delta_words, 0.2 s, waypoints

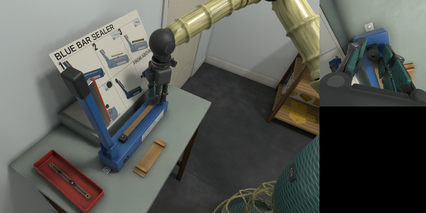R 34 559 597, 0 100 0, 47 0 -88, 35. Camera 657, 6 72 69, 100 -8 0

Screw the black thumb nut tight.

R down 1 ccw 26
